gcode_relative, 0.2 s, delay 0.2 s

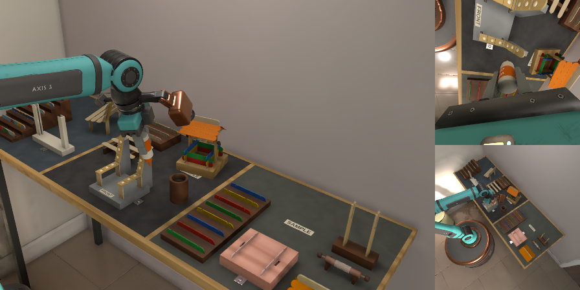R 466 1 175, 28 2 -96, 76 61 23, 31. Camera -119 -835 735, 63 61 -48, 71 -70 4

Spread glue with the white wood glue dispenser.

G91 G1 X22.6 Y-17.8 Z-7.9 A-0.6 B4.8 C-0.2 S27.0
